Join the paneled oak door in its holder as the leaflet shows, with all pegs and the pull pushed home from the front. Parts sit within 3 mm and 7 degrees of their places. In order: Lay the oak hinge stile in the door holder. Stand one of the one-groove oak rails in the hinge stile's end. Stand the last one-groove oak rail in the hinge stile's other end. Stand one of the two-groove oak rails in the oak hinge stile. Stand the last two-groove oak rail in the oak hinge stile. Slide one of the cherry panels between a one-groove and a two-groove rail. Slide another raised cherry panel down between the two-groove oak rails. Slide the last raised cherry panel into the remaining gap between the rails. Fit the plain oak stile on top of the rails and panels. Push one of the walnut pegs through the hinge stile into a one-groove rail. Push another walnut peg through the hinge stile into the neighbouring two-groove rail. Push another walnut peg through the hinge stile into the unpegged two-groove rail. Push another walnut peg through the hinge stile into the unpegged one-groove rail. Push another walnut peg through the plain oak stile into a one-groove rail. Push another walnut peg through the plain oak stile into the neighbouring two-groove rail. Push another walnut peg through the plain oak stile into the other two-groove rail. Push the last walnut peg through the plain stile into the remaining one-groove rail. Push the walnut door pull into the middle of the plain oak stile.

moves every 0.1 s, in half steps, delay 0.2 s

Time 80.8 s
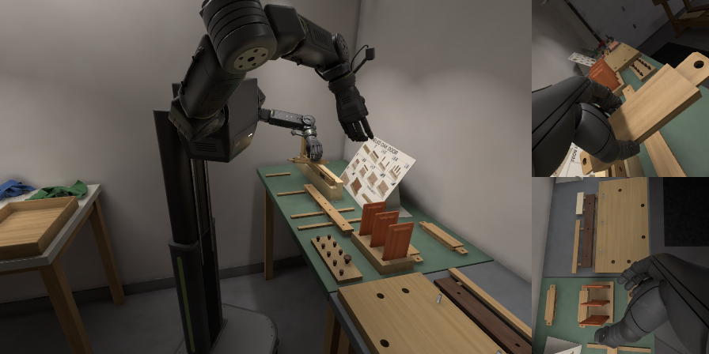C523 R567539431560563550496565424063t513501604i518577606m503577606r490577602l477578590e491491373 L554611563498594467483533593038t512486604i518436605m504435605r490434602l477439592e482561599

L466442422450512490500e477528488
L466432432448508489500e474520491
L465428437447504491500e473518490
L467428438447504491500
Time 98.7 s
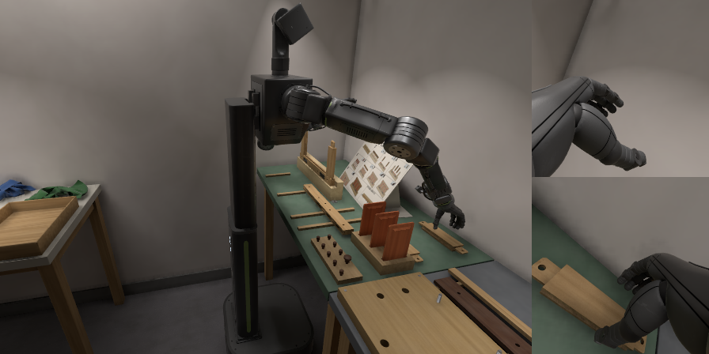C523 R669646474499600501597500525063t513501604i518577606m503577606r490577602l477578590e597552440 L611556603599512493487569429062t513498604i518423605m503423606r489422602l477422591e502600615

hold
hold
hold
hold
hold
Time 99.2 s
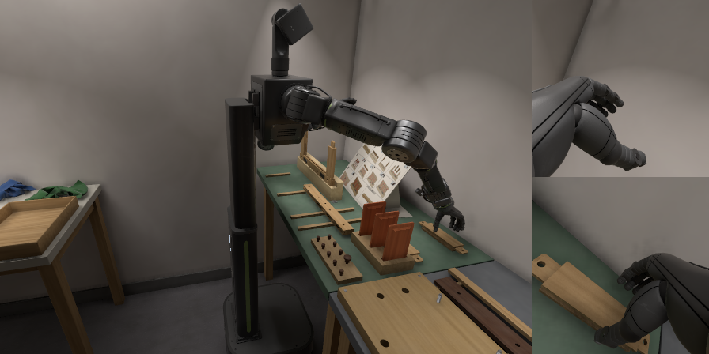C523 R669646474500600501597500525063t513501604i518577606m503577606r490577602l477578590e597553440 L611556603599512493487569429062t513498604i518423605m503423606r489422602l477422591e502600615

R498498503
hold
hold
R497498500
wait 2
R497502500
R496508502498500499500
R496520505
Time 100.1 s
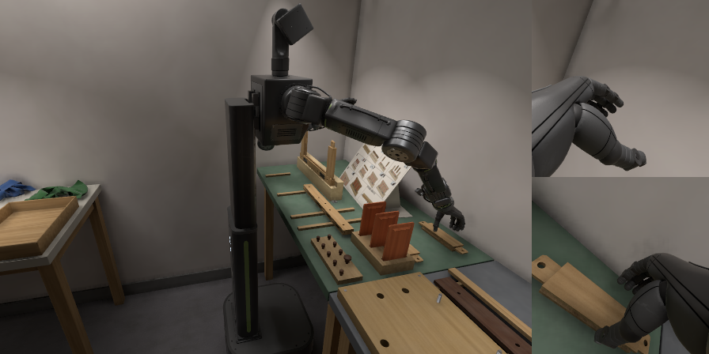C523 R669646474500600501597500525063t513501604i518577606m503577606r490577602l477578590e597553440 L611556603599512493487569429062t513498604i518423605m503423606r489422602l477422591e502600615

R496528505
R498536503
R499536502
R496532502
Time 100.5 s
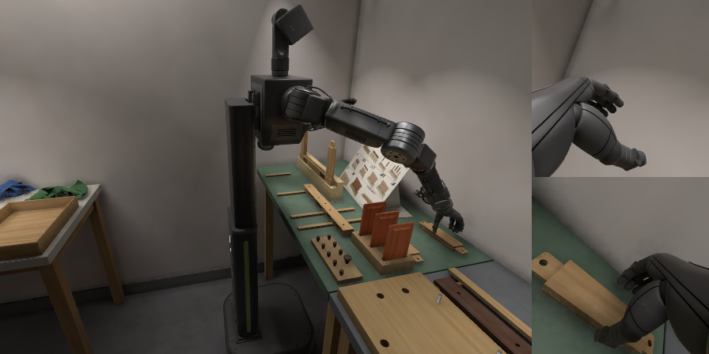C523 R669651474500600500597500525063t513501604i518577606m503577606r490577602l477578590e597556442 L611556603599512493487569429062t513498604i518423605m503423606r489422602l477422591e502600615

R497522500
R497514500
hold
hold
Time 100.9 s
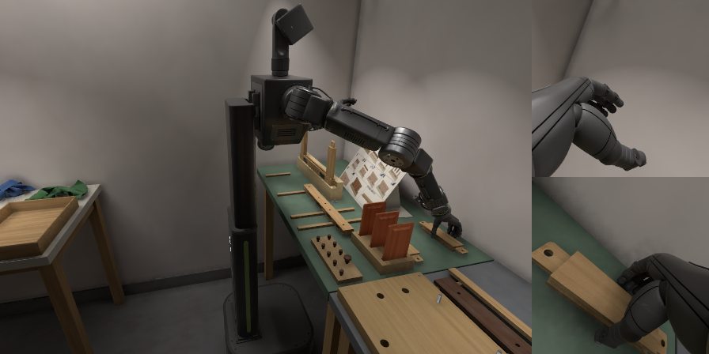C523 R669655475500600500597500525063t513501604i518577606m503577606r490577602l477578590e597560445 L611556603599512493487569429062t513498604i518423605m503423606r489422602l477422591e502600615

Rt500504500i500499499m500497499r500498500l500493502
Rt500506500i500497499m500495499r500496500l500490502
Rt500506500i500496500m500495500r500496500l500491501
Rt500506500i500494500m500495500r500495500l500495500
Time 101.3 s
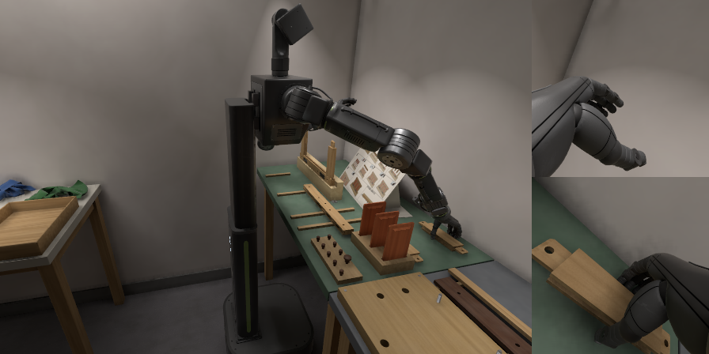C523 R669656475500600500597500525060t513503604i518576605m503575605r490576602l477575591e597560446 L611556603599512493487569429062t513498604i518423605m503423606r489422602l477422591e502600615

Rt500505500i500494500m500495500r500495500l500496500
Rt500505500i500495500m500495500r500495500l500495500
Rt500505500i500494500m500495500r500495500l500495500
Rt500504500i500495500m500495500r500495500l500496500
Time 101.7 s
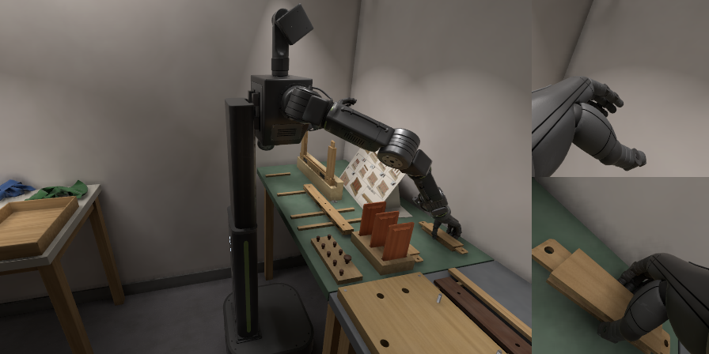C523 R669656475500600500597500525047t513510604i518569605m503569605r490570602l477566592e597560446 L611556603599512493487569429062t513498604i518423605m503423606r489422602l477422591e502600615

Rt500499500i500495500m500495500r500495500l500501500
Ri500495500m500495500r500495500
Rt500506500i500498500m500499500r500495500l501500500
Rt501522496i500493499m500498499l500499500
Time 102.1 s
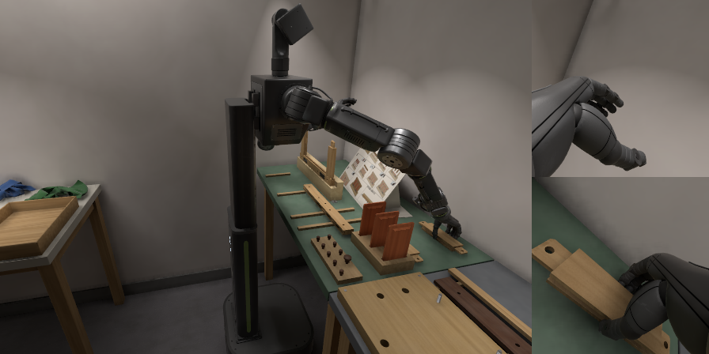C523 R669656475500600500597500525041t513510604i517564605m503564605r490565602l477564592e597560446 L611556603599512493487569429062t513498604i518423605m503423606r489422602l477422591e502600615

Rt502535490i500487497m500495498r500497499
Rt503537488i500483496m500492498r500495499l500498500
Rt502536488i499480495m501489497r500494498
Rm501488497
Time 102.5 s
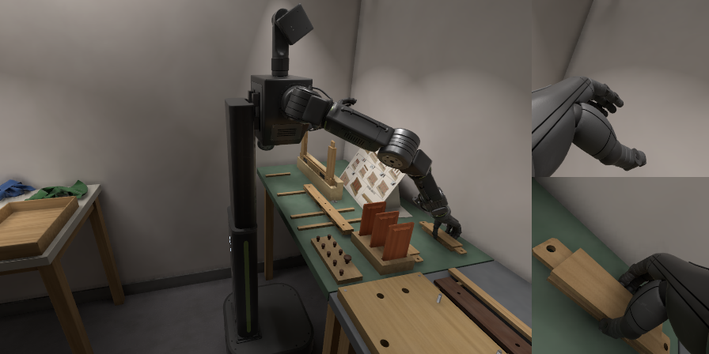C523 R669656475500600500597500525037t514514604i518564605m503564605r489564603l477564592e597560446 L611556603599512493487569429062t513498604i518423605m503423606r489422602l477422591e502600615

Rl500498500
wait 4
R494498501
hold
hold
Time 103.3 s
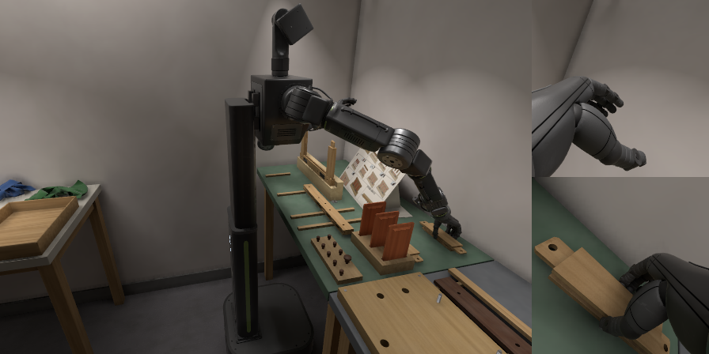C523 R669656475501600500597499525036t514514604i517563605m503563605r489564602l477563592e597560446 L611556603599512493487569429062t513498604i518423605m503423606r489422602l477422591e502600615

hold
R496488499t500535488m500490498r501495499l500498500
R496474499
R496452499
R494432501
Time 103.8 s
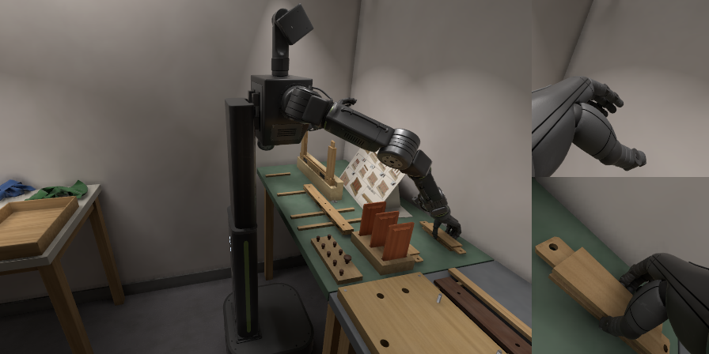C523 R669655475500600500597500525036t514514604i517563605m503563605r489563602l477562592e597559444 L611556603599512493487569429062t513498604i518423605m503423606r489422602l477422591e502600615

R490406500
R486386499
R481368498
R478360499
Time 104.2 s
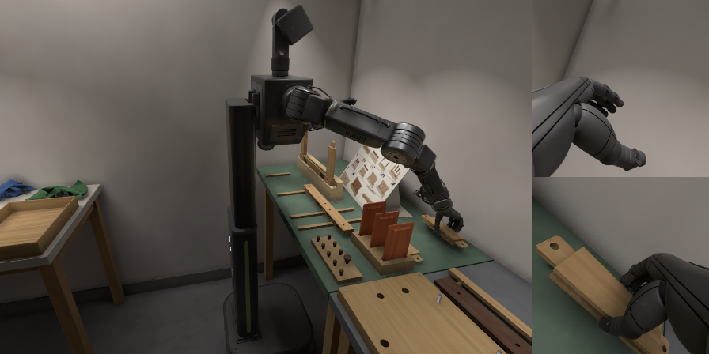C523 R669644474501600500597499524036t514514604i516563605m503563605r489564602l477562592e596550437 L611556603599512493487569429062t513498604i518423605m503423606r489422602l477422591e502600615

R477358498t499535488i501481495m501490497
R477360498
R477360498e467426458
R478356499
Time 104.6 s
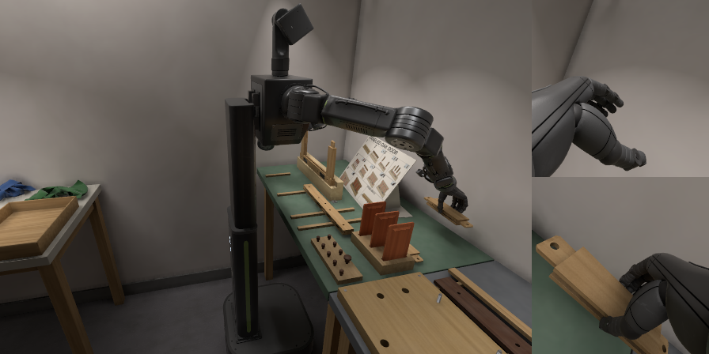C523 R666622474501600500597499524036t513514604i517563605m503563605r489564602l477562592e591537427 L611556603599512493487569429062t513498604i518423605m503423606r489422602l477422591e502600615

R477354498
R472354497
R462356494
R453364493
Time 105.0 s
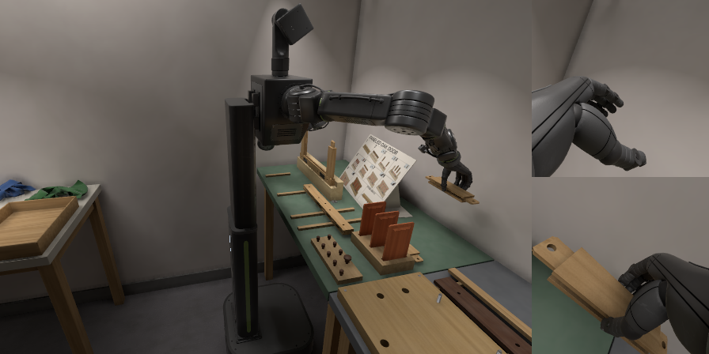C523 R663599473501600500597499524036t512514604i518563605m503563605r490565602l477562592e585527420 L611556603599512493487569429062t513498604i518423605m503423606r489422602l477422591e502600615

R452386491
R458414493
R472448497
R486472499t502535488l501499500
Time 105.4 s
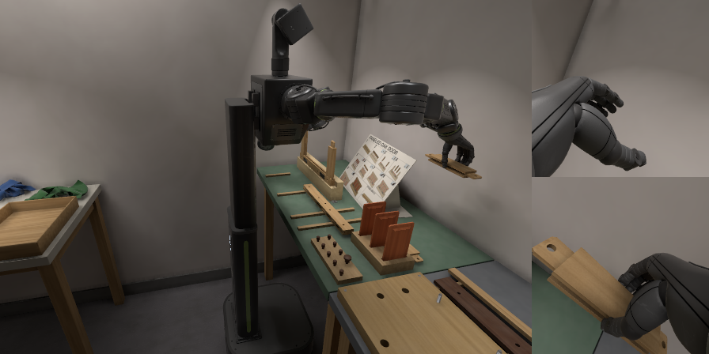C523 R656578472501600500597499524036t512514604i518563605m503563605r490565602l477562592e578523414 L611556603599512493487569429062t513498604i518423605m503423606r489422602l477422591e502600615

hold
hold
hold
hold
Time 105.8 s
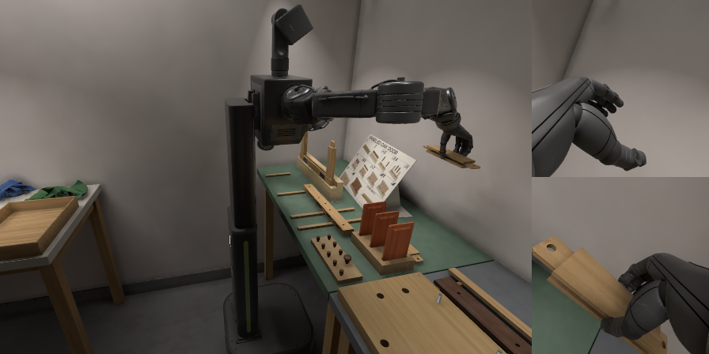C523 R654573471501600500597499525036t512514604i518563605m504563605r490565602l477561592e576523413 L611556603599512493487569429062t513498604i518423605m503423606r489422602l477422591e502600615

B498502502
B490507508
Rt503535488 B479514516
B467520524
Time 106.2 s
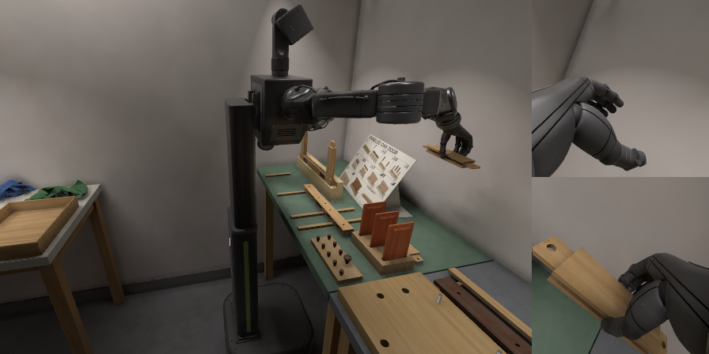C523 R653574473500600500597500526036t512514604i518563605m504563605r490565602l477561592e575523414 L610556604599512494487569429062t513498604i518423605m503423606r489422602l477422591e499600616

B458526531
B451530536
B446533539
B444534540
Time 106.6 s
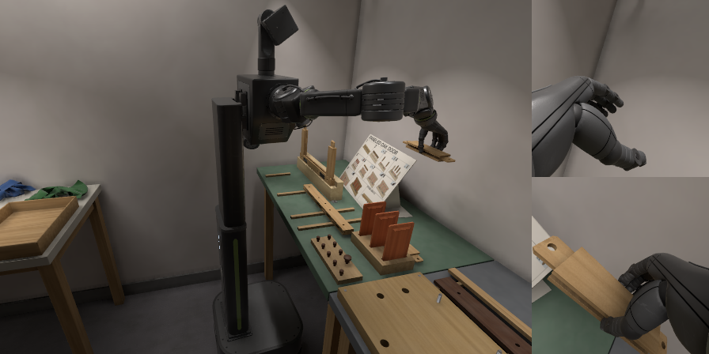C523 R637573492501600500594499534036t513514604i518563605m504563605r490565602l477561592e566523426 L582556619599512502494569428062t513498604i518423605m503423606r489422602l477422591e472600621

B446533540
B450531537
B456527533
B464522527
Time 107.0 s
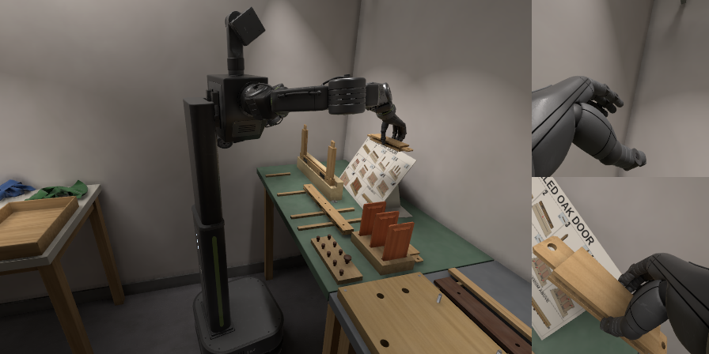C523 R614573516501600500590499544036t513514604i518563605m504563605r490565602l477561592e551523443 L545556636598512514502569428062t513498604i518423605m503423606r489422602l477422591e436600625

Rt503535488l499500500 B475516519
B486509510
hold
hold
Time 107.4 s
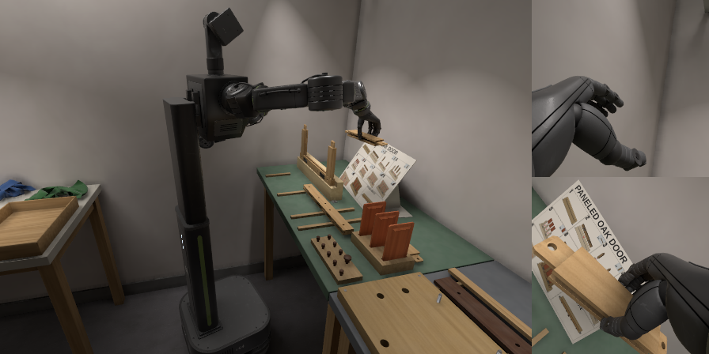C523 R600572527501600500587499550036t513514604i518563605m504563605r490565602l477561592e543523450 L524556643597511519506569428062t513498604i518423605m503423606r489422602l477422591e417600625

hold
Rl500499500
hold
hold
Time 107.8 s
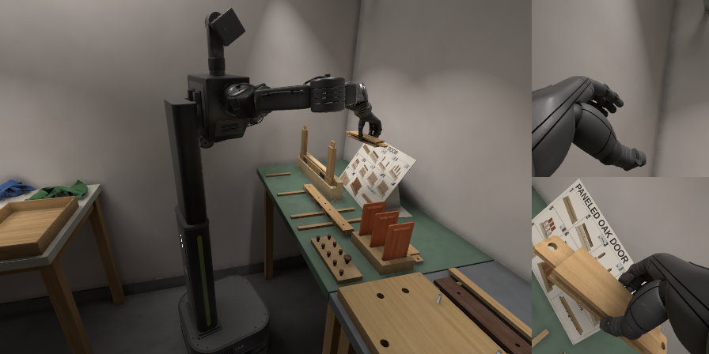C523 R603574527500600500587500550036t513514604i518563605m504563605r490565602l477561592e543523450 L527556642597512520506569428062t513498604i518423605m503423606r489422602l477422591e417600625

hold
hold
hold
hold
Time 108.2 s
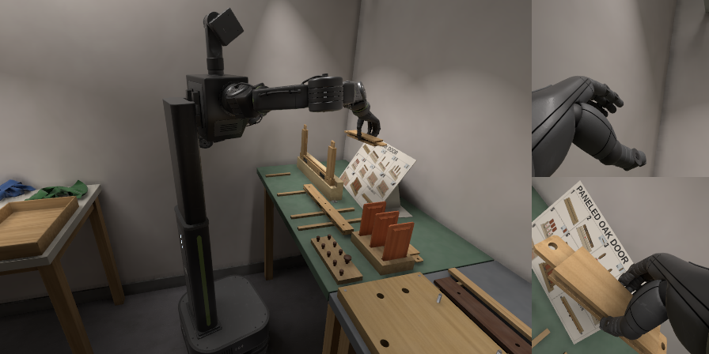C523 R601573527501600500587499550036t513514604i518563605m504563605r490564602l477561592e543523450 L525556642597512520506569428062t513498604i518423605m503423606r489422602l477422591e417600625

hold
hold
R488498506505502504500
R479500514512504511500
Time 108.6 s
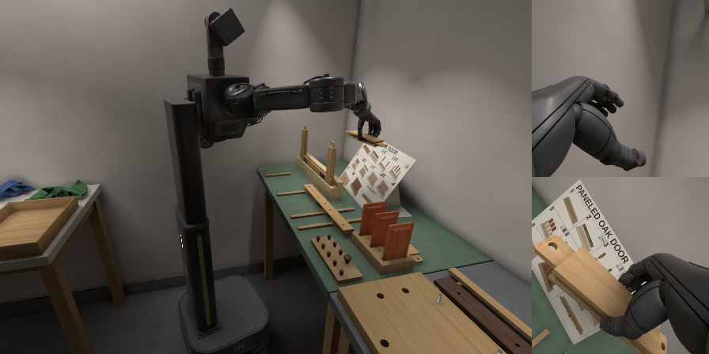C523 R602573527501600500587500549036t513514604i518563605m504563605r490564602l477561592e543523450 L526556642597512520506569428062t513498604i518423605m503423606r489422602l477422591e417600625

R467504525521508518500
R453506533528512526500
R444508538533514529500
R439508542536516532500
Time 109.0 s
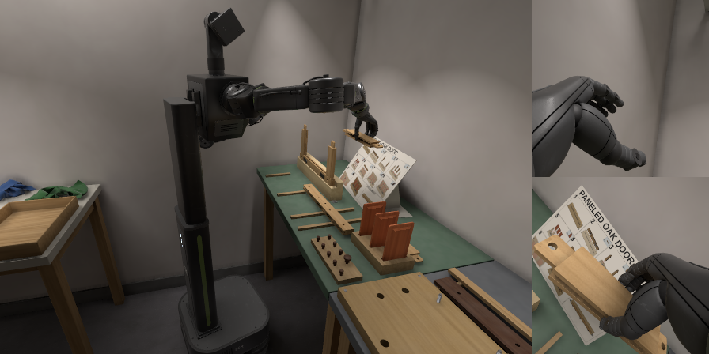C523 R597574530492599509589503546036t513514604i518563605m504563605r490564602l477561592e542524449 L526556642597512520506569428062t513498604i518423605m503423606r489422602l477422591e417600625

R439508542536516532500
R439508542535516533500
R439510542535514533500
R442510541537514535500
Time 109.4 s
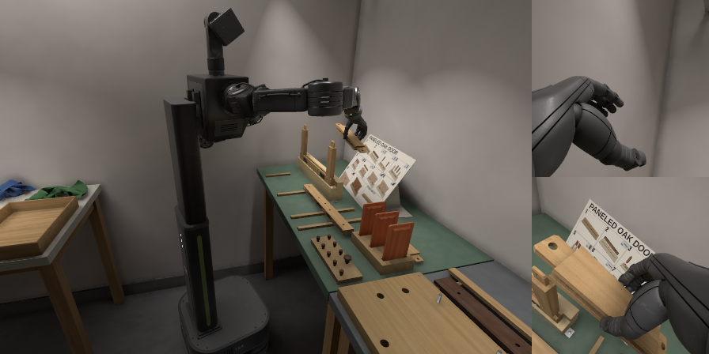C523 R587576538477592530591510539036t513514604i518563605m504563605r490564602l477561592e542526448 L526556642597512520506569428062t513498604i518423605m503423606r489422602l477422591e417600625

R443510540537514535500
R449506539535516533500
R454500538531518535500
R461494536530518537500
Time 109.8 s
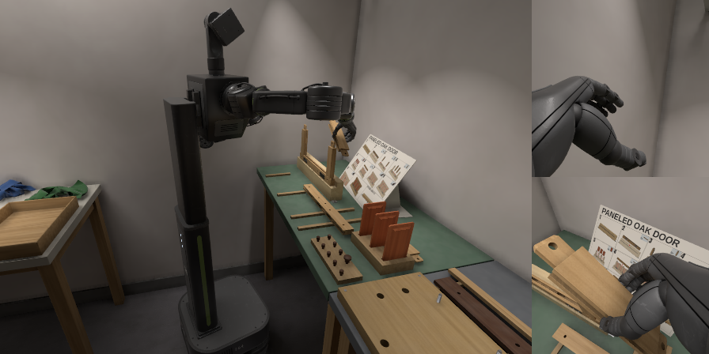C523 R578577545463578550591521535036t513514604i518563605m504563605r490564602l477561592e541529447 L526556642597512520506569428062t513498604i518423605m503423606r489422602l477422591e417600625

R467492535529518539500e505502506
R469492532529518539500m500489497l501499500e504500505
R472490531526520539500
R472490531526520539500
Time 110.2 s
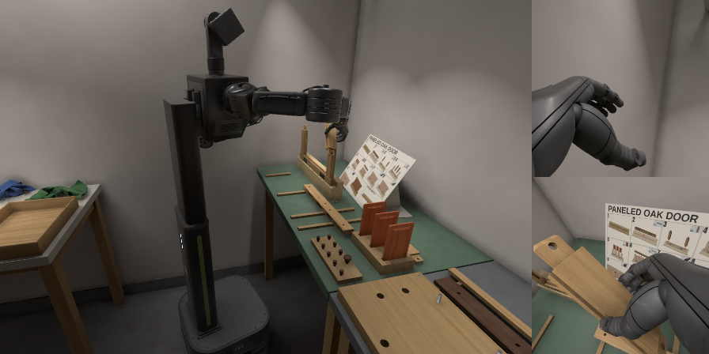C523 R572576552454560566589535530036t513514604i518563605m503563605r490564602l477561592e541529447 L526556642597512520506569428062t513498604i518423605m503423606r489422602l477422591e417600625

R472488531526520539500
R469490532527520540500
R469490532529520539500
R468490533529518539500
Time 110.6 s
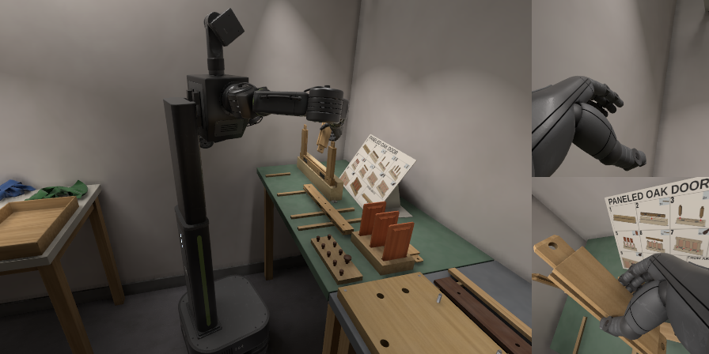C523 R568574557451538578582550526036t513514604i518563605m503563605r490564602l477560592e542530448 L526556642597512520506569428062t513498604i518423605m503423606r489422602l477422591e417600625

R471490533527518537500
R471490533526518539500
R475492531525518541500
R481496528525518541500
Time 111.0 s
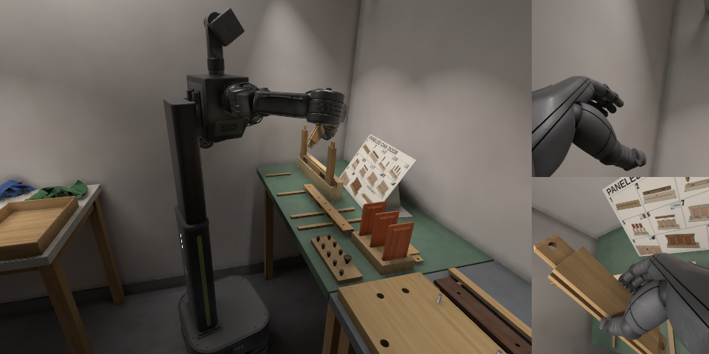C523 R563571563454515588572564527036t513514604i518563605m503563605r490564602l477560592e543532449 L526556642597512520506569428062t513498604i518423605m503423606r489422602l477422591e417600625

R490498527522518541500
R497500525522518541500
R499500524521518543500
R502502524521518543500
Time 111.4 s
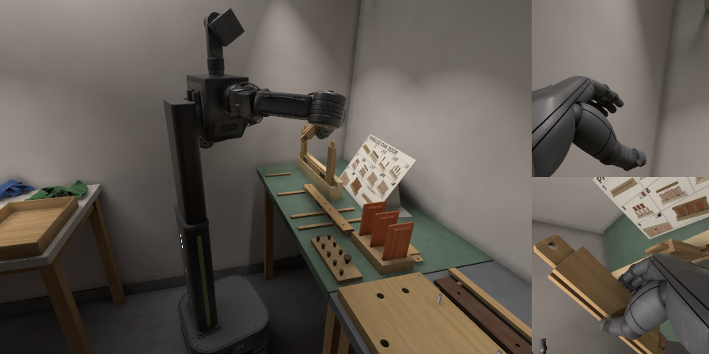C523 R561570568463493592559575529036t513514604i518563605m503563605r490564602l477560592e545534452 L526556642597512520506569428062t513498604i518423605m503423606r489422602l477422591e417600625

R503502522521516543500
R502502521521516543500
R502502521522516541500
R500500523520516540500
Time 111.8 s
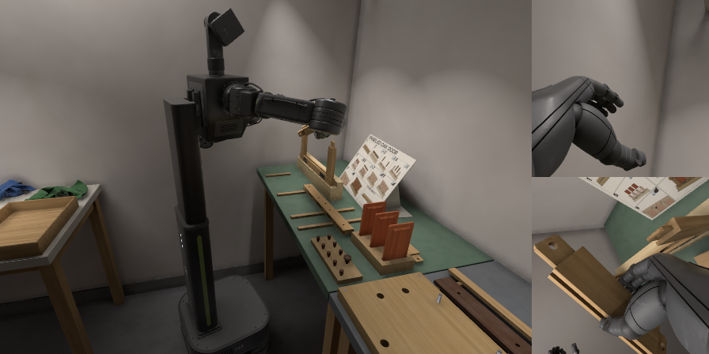C523 R563570572475474594542584534036t513514604i518563605m503563605r490564602l477560592e546541454 L526556642597512520506569428062t513498604i518423605m503423606r489422602l477422591e417600625

R500500523520518540500
R499500524521518543500
R499500524521518543500
R499500524521516543500
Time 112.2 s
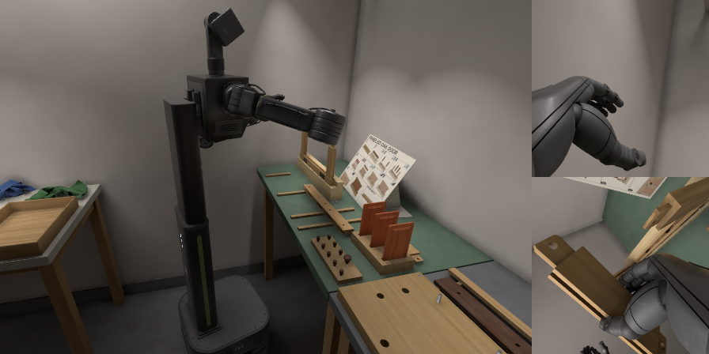C523 R564570576492460591525588541036t513514604i518563605m503563605r490564602l477560592e546548456 L526556642597512520506569428062t513498604i518423605m503423606r489422602l477422591e417600625

R501500526521516543500
R501500526521516543500
R499500524522518544500
R499502524522518544500
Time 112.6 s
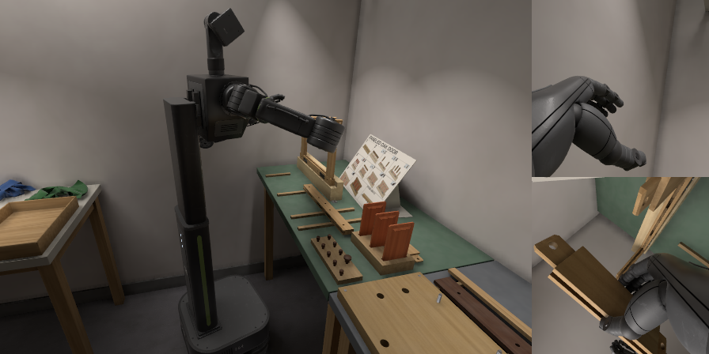C523 R565570580512450586507587550036t514514604i518563605m503563605r490564602l477560592e547555459 L526556642597512520506569428062t513498604i518423605m503423606r489422602l477422591e417600625

R498508523522516544500
R497518520521516543500
R497528518522516541500
R495534516523518542500
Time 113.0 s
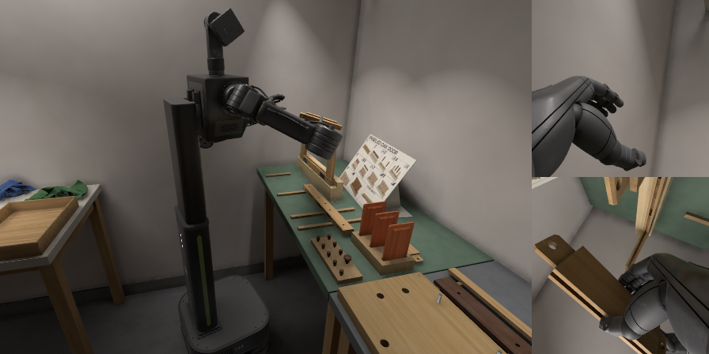C523 R566572584536446576490579561036t514514604i518563605m503562605r490564602l477560592e546562464 L526556642597512520506569428062t513498604i518423605m503423606r489422602l477422591e417600625

R496536515523518542500
R496536515523518542500
R496536515523516542500
R496536515523516542500
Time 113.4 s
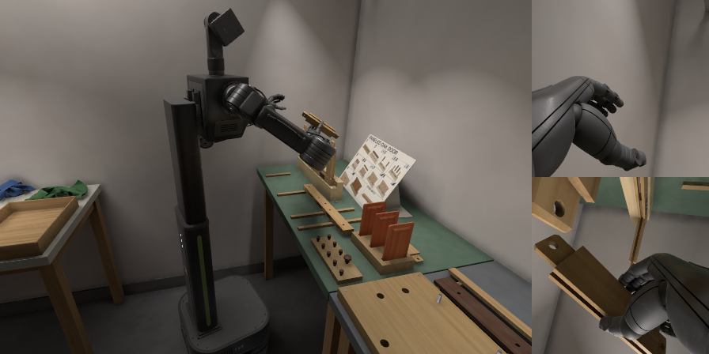C523 R567577586553447566480568571036t514514604i518563605m503562605r490564602l477560592e542573468 L526556642597512520506569428062t513498604i518423605m503423606r489422602l477422591e417600625

R496536515523516542500
R496536515523518542500
R495534516523516542500
R498534516522516541500t501535488i499480495m500489496r501494499l499500500
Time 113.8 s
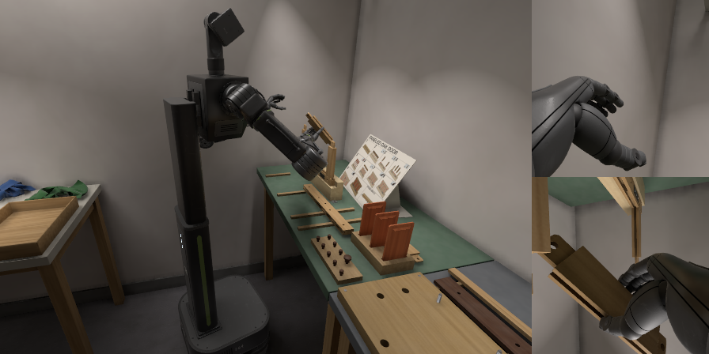C523 R567583588571454553472552581036t514514604i518563605m503562605r490564602l477560592e536584473 L526556642597512520506569428062t513498604i518423605m503423606r489422602l477422591e417600625

R498534516522516541500
R499534514523518542500
R496534515523518542500
R499532514523518542500
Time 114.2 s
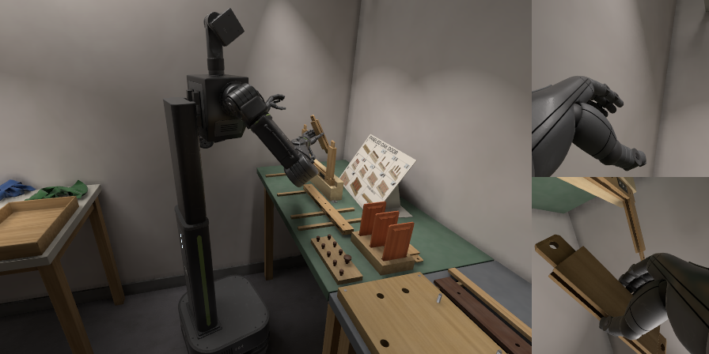C523 R568589591585467541470534589036t514514604i517563605m503562605r490564602l477560592e530592479 L525556642597512520506569428062t513498604i518423605m503423606r489422602l477422591e417600625

R499532514523516542500
R499530514522516541500
R498522509516512529500
hold
